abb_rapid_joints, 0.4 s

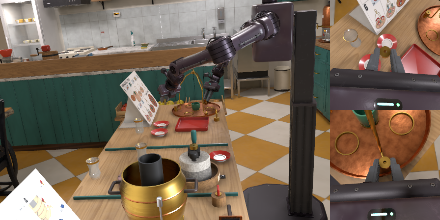R joints 57 73 -105 85 -14 20 -130, 458 -356 37, 36 50 -79, 81 -58 0, 23. L joints 70 58 -92 98 -28 -4 -104, 592 154 192, 49 -51 -71, -72 -70 0, 22. Torso joints 819. Base. Camera 87 1716 651, 29 -91 -30, -96 -28 -10
T_ROB_R: MoveAbsJ [57.0,73.4,-104.7,85.1,-14.3,20.3,-129.8], vmax, fine, tool0;
T_ROB_R: g_MoveTo 22.6;
T_ROB_L: MoveAbsJ [70.3,57.8,-91.5,97.6,-28.5,-3.6,-104.2], vmax, fine, tool0;
T_ROB_L: g_MoveTo 22.4;
Set_torso [818.6];
Set_base [0.0,0.0,0.0];

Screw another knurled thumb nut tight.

T_ROB_R: MoveAbsJ [46.6,75.8,-101.0,102.2,2.2,-20.8,-95.7], vmax, fine, tool0;
T_ROB_R: g_MoveTo 14.6;
T_ROB_L: MoveAbsJ [70.3,57.7,-91.6,97.4,-28.5,-3.5,-104.3], vmax, fine, tool0;
T_ROB_L: g_MoveTo 13.3;
Set_base [0.0,0.1,0.0];
